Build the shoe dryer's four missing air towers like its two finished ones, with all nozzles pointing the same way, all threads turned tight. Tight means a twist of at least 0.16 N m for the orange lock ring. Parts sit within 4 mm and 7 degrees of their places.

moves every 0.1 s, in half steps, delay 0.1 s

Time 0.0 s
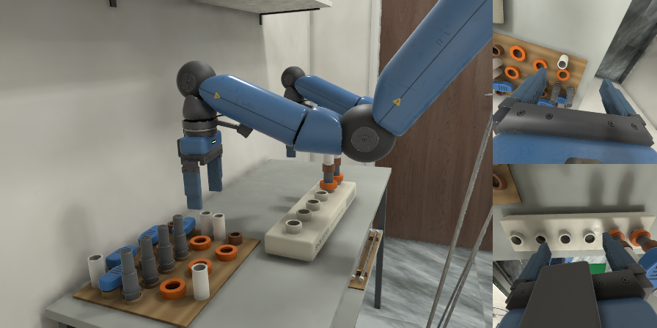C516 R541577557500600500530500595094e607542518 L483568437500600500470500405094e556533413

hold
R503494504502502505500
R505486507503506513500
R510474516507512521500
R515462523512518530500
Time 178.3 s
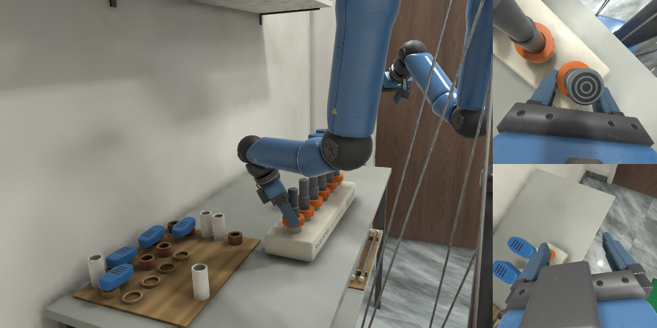C516 R625544602486571569598500520094e646544494 L534611502545589500501500400059e553543436

L499504502502578501500
L499504502502534501500
hold
L501498498500498500500
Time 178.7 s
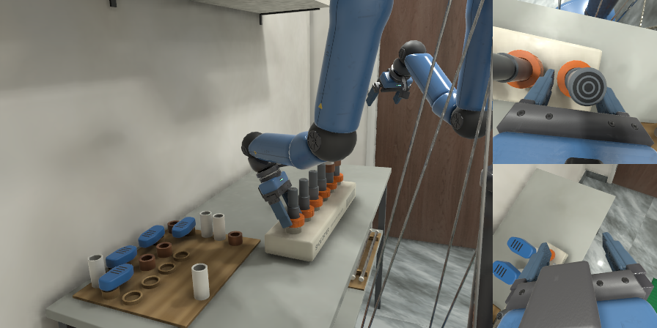C516 R624545602486571569598500520094e646544494 L534611503541589480456500410070e548542446

L501496498500464500500
L499496497500418500500
L499496497501390498500
L499498497501384498500
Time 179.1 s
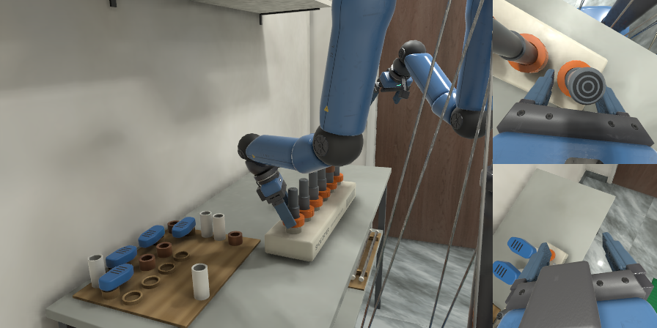C516 R624545602486571569598500520094e646544494 L534611502545589493485500401070e550543441

L502498496500384500500
L504500497500384500500
L503500499500390500500
L503500499500398500500
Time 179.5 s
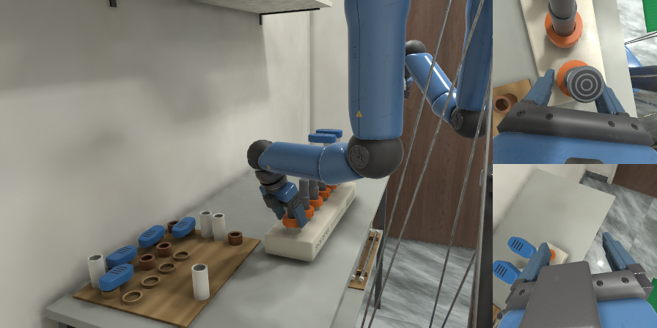C516 R624544602486571569598500520094e646544494 L534611502531589534574500433070e563544423

L501500498500406500500
L500500500500418500500
L500500500500428500500
L502500501500434500485
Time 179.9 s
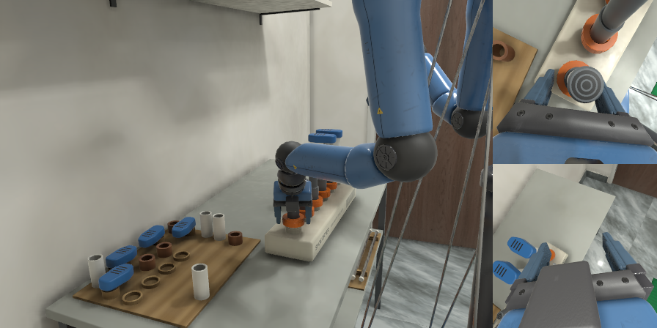C516 R625545602486571569598500520094e646544494 L534611502503589545600500494070e571541408

L502500501500458500500
hold
hold
hold
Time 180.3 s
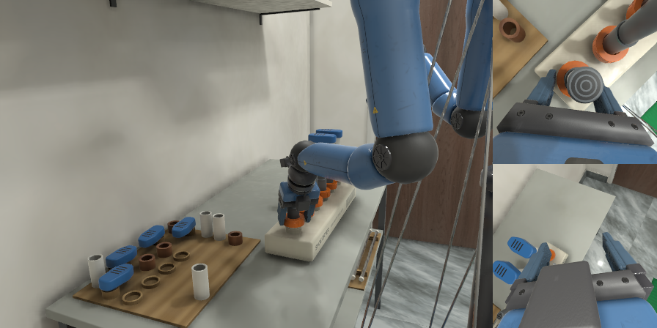C516 R624545602486571569598500520094e646544494 L534611502491589545598500519059e569540404

hold
L500500500500502500500
L500500500500524500500
L498500499500552500500
L498500499500566500500
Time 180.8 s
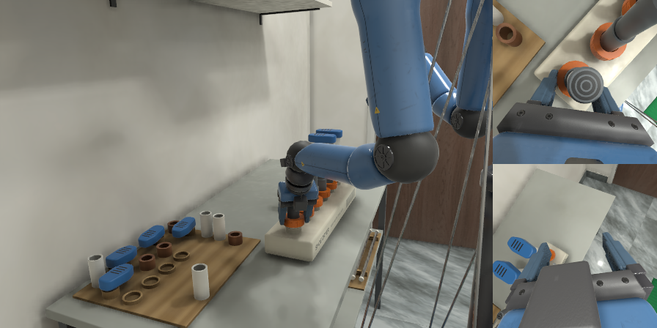C516 R624545602486571569598500520094e646544494 L534611502495589545599500512058e570540404

L498500499500574500500
L498500499500586500500
L497502501500596500500
L497502501500606500500
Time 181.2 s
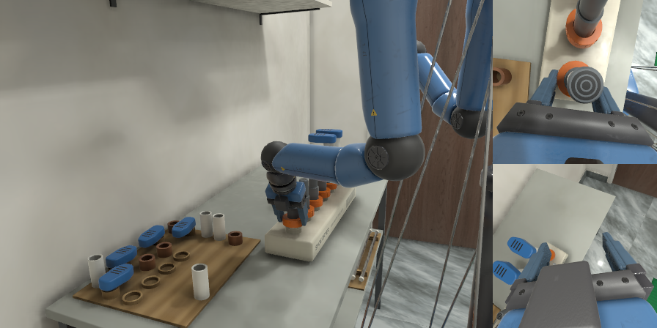C516 R624545602486571569598500520094e646544494 L534611502524589539585500448058e569542415

L497502501500614500500
L499502502499616502500
L499502502501616503500
L499502502502616501500
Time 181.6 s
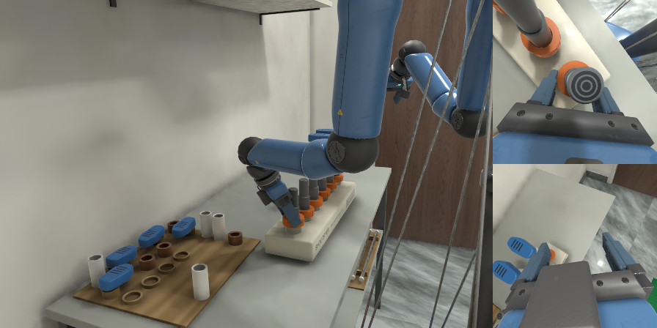C516 R624545602486571569598500520094e646544494 L534611502545589507516500401058e555544433

L498500504500606500512
L499500502500562500500
L499500502502520501500
hold
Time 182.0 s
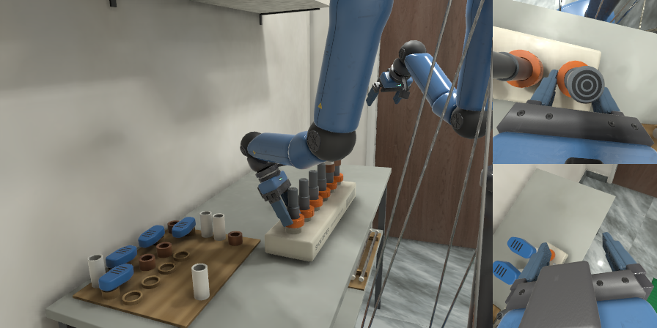C516 R624545602486571569598500520094e646544494 L534611502542589480458500409058e548541446

hold
hold
L500500500500488500500
L501500498500446500500
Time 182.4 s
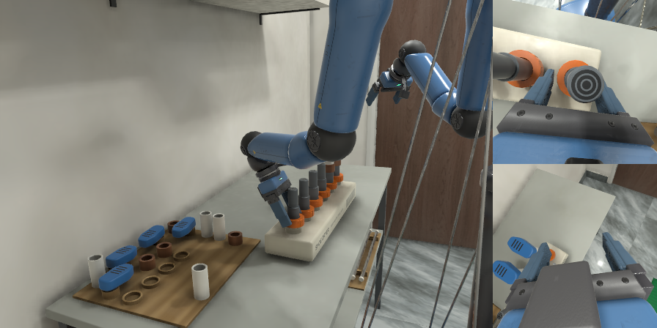C516 R624544602486571569598500520094e646544494 L533611503541589481457500410070e548541446

L499500497500404500500
L500500496500386500500
L502500496500384500500
L504500497500384500500
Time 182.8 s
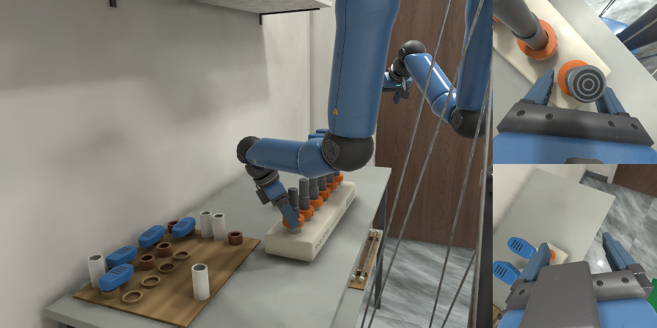C516 R624545602486571569598500520094e646544494 L533611502545589507516500401070e554544435

L503500499500386500500
L503500499500392500500
L503500499500400500500
L501500498500412500500
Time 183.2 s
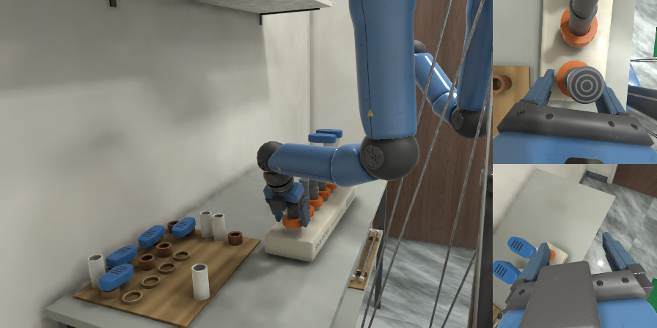C516 R625545602486571569598500520094e646544494 L534611502520589541590500456070e567543417

L500500500500424500500
L500500500500430500500
L500498500500442500484
L502498501500468500500
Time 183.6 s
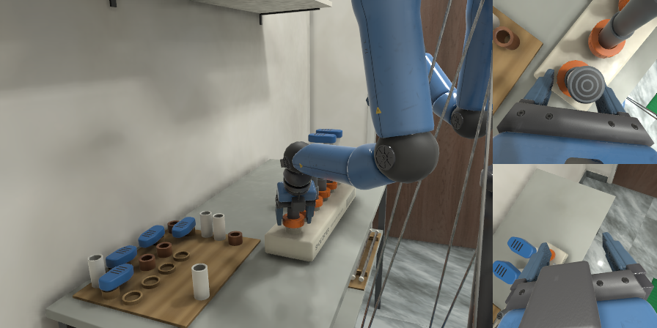C516 R624544602486571569598500520094e646544494 L534611502498589545600500505070e570540405

hold
hold
hold
hold
L500502500500510500500
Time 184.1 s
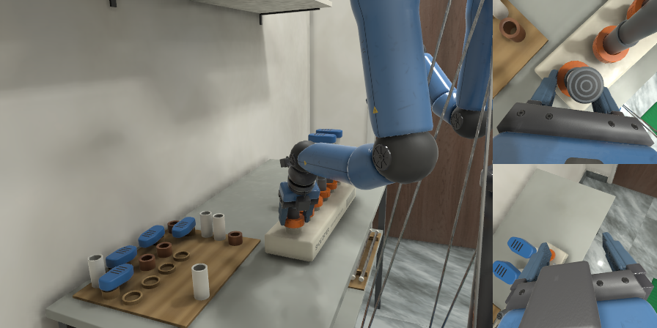C516 R624545602486571569598500520094e646544494 L534611502491589544598500519058e569540404

L500502500500538500500
L498502499500560500500
L498502499500568500500
L497502501500580500500
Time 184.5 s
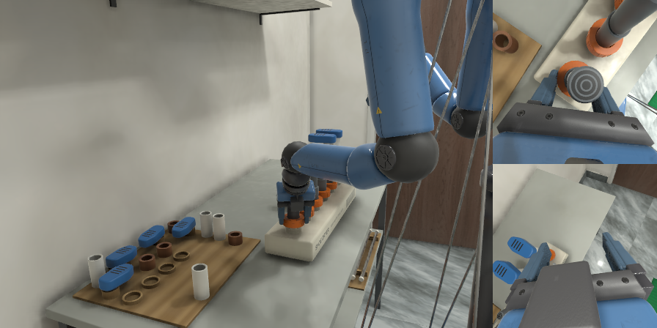C516 R624544602486571569598500520094e646544494 L534611502500589545600500501058e571541407

L497502501500592500500
L499502502500600500500
L498502504500608500500
L498502504500616500500
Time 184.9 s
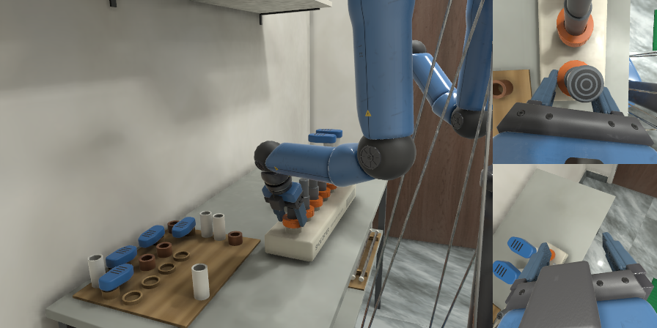C516 R624545602486571569598500520094e646544494 L534611502530589534575500433058e565543421

L499502502500616500500
L501502503500616500500
L501502503500616500500
L501502503500590500512
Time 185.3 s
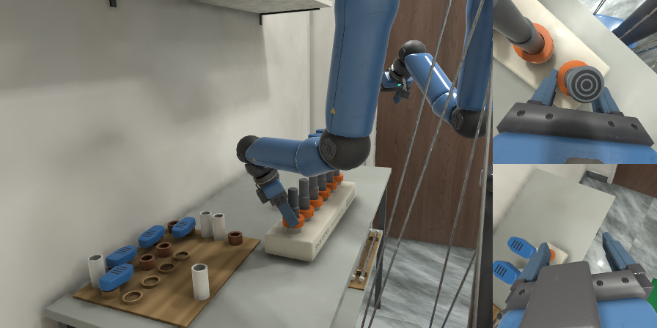C516 R624545602486571569598500520094e646544494 L533611502546589498496500400058e551543439

L499502502500544500500
hold
L500500500
hold
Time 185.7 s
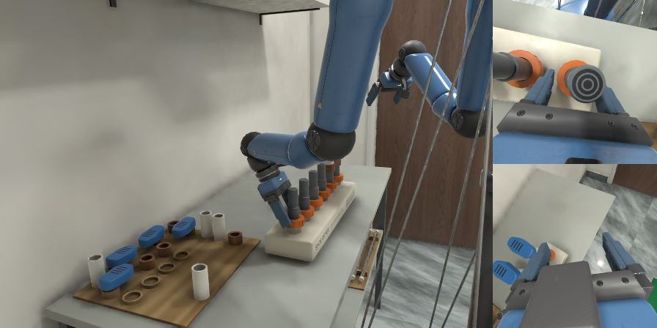C516 R624545602486571569598500520094e646544494 L533611503541589480456500410070e548541447

hold
hold
L501500498502450501500
L499500497502402501500
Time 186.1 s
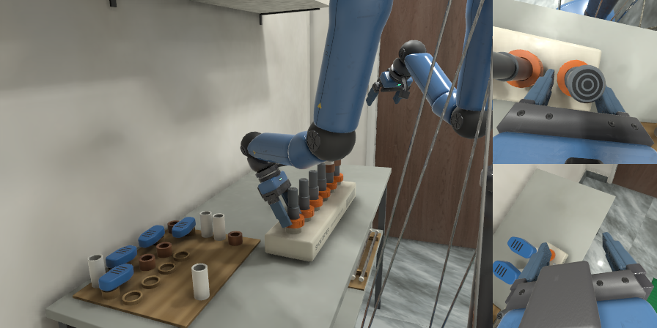C516 R624545602486571569598500520094e646544494 L533611503542589482461500408070e548541447

L501500494500384500500
L502500496500384500500
L504500497500384500500
L503498499500386500500
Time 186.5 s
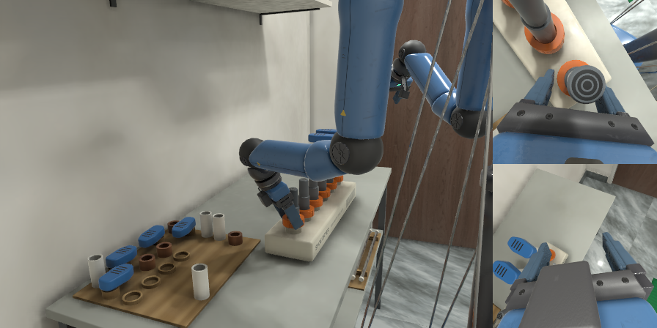C516 R624544602486571569598500520094e646544494 L533611502542589516535500406070e557544431

L503500499500392500500
L503500499500398500500
L501500498500410500500
L500500500501422498500
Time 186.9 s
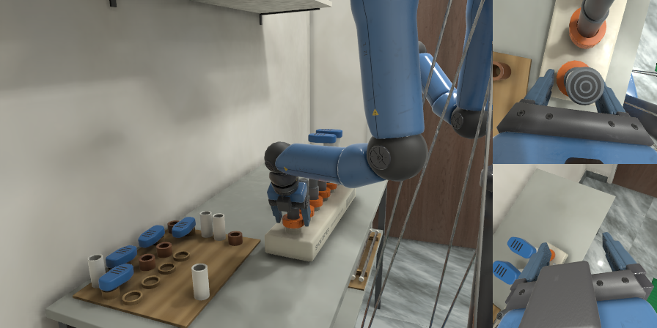C516 R625545602486571569598500520094e646544494 L534611502513589543595500470070e569542413

L500500500501430498500
L500500500500440500485
L502500501502466501500
hold
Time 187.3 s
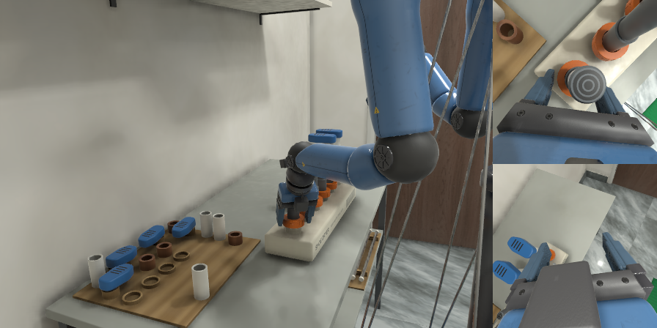C516 R624544602486571569598500520094e646544494 L534611502494589545599500515070e569540404

L500500500500498500500
hold
hold
L500500500498508499500
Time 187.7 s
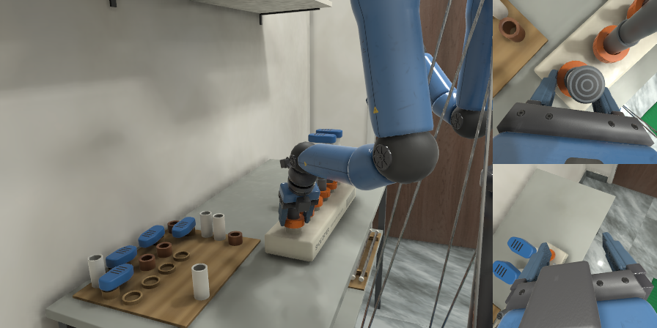C516 R624545602486571569598500520094e646544494 L534611502491589545598500519059e569540403

L498500499498534499500
L498500499500558500500
L498500499500568500500
L498500499500578500500
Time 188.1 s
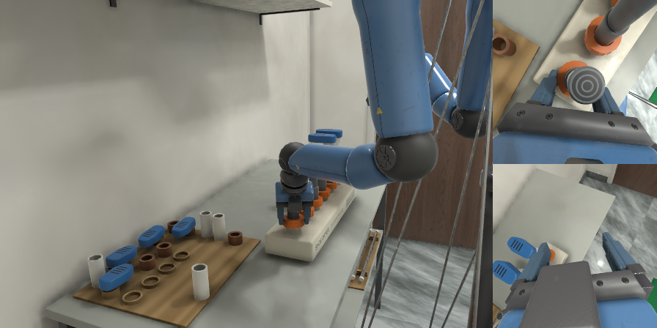C516 R624545602486571569598500520094e646544494 L534611502505589545599500489059e571541407

L497500501500590500500
L497502501500600500500
L497502501502608501500
L499502502502614501500
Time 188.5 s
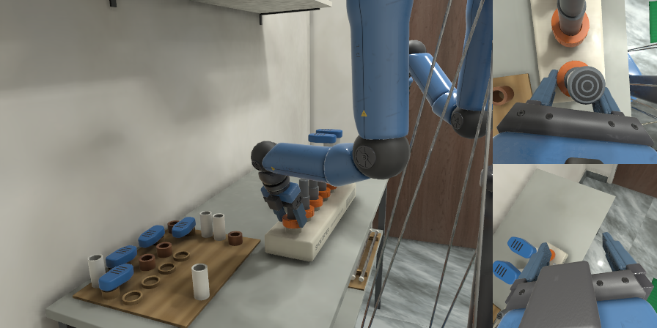C516 R624544602486571569598500520094e646544494 L534611502530589534575499434059e565543421

L499502502500616500500
L499502502502616501500
L499502502502616501500
L499500502501594503511
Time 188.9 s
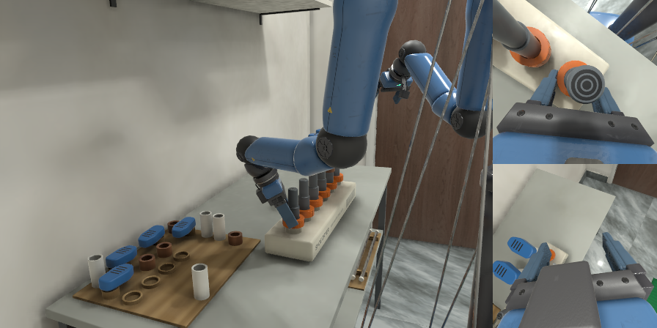C516 R624545602486571569598500520094e646544494 L534611502546589494487500401059e551543438

L499500502501548503500
hold
L499500502500500500500
L500500500
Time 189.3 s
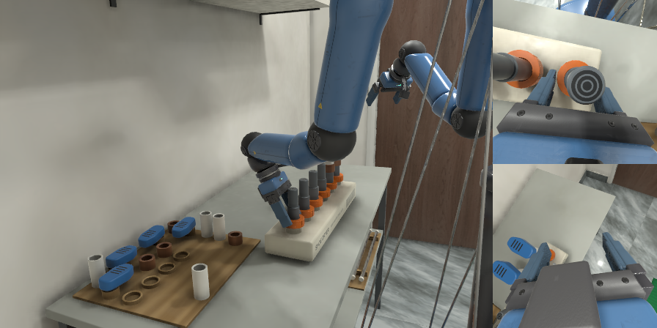C516 R624545602486571569598500520094e646544494 L533611503541589480456500410070e548541446

hold
L500500500500478500500
L501500498500432500500
L500500496500396500500
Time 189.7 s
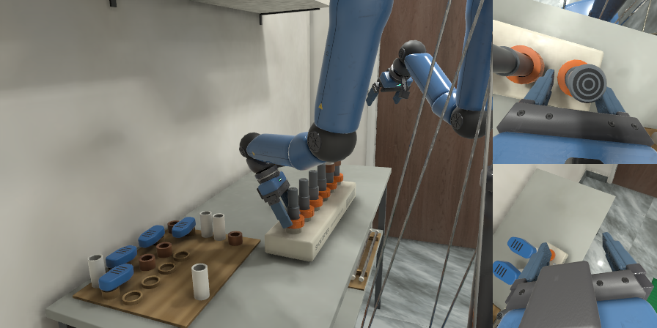C516 R624545602486571569598500520094e646544494 L533611503544589486469500405070e548542446

L500500496500384500500
L502500496500384500500
L502500496499384502500
L503500499499388502500
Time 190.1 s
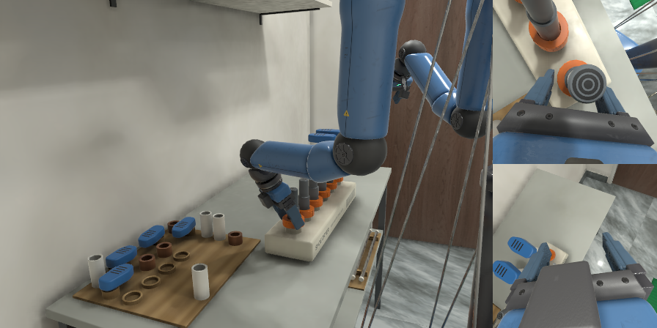C516 R624544602486571569598500520094e646544494 L533612502539589524553500415070e558544429

L504500500500396500500
L503500499500402500500
L500498500500414500500
L500498500503426499500
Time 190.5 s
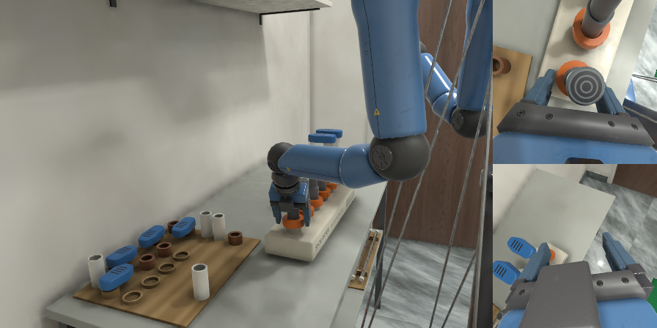C516 R625545602486571569598500520094e646544494 L534611502511589543597500476070e570542412

L500500500503432499485
L500500500500450500500
L502500501500476500500
hold
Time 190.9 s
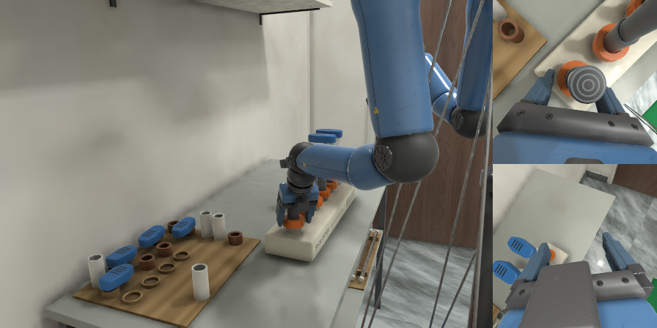C516 R624544602486571569598500520094e646544494 L534611502492589545598500518070e569540404

hold
hold
hold
L500500500500518500495
L498500499498546499500
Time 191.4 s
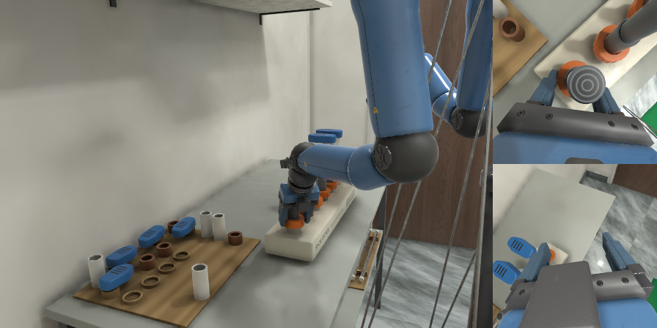C516 R624545602486571569598500520094e646544494 L534611502491589545598500520059e569540403

L498500499498564499500
L498500499500572500500
L497502501500582500500
L497502501500592500500
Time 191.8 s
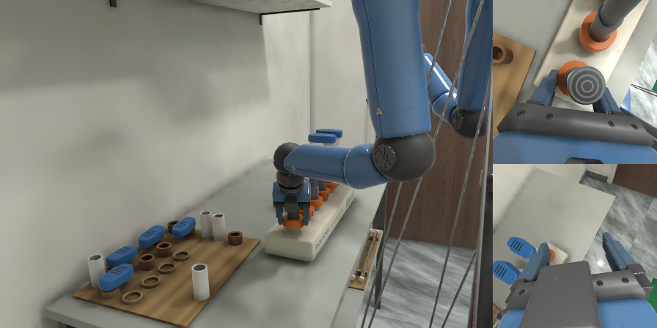C516 R624545602486571569598500520094e646544494 L534611502511589544597500476059e570541411

L497502501500602500500
L497502501500612500500
L499502502500616500500
L499502502500616500500
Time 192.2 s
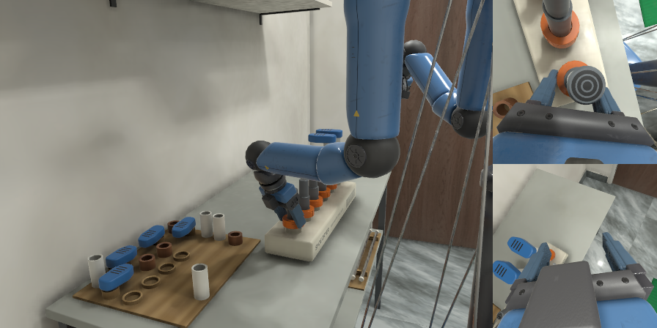C516 R625544602486571569598500520094e646544494 L534611502539589524553500415059e560544427

L499502502502616501500
L499502502502614501511
L499500502502576501500
L499500502502530501500
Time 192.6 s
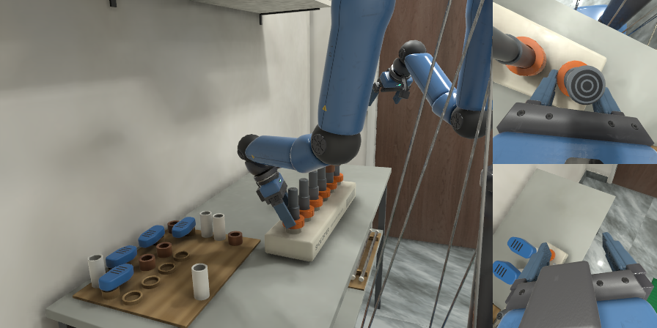C516 R624545602486571569598500520094e646544494 L534612502545589490479500402059e549542444

hold
hold
hold
L500500500499496502500
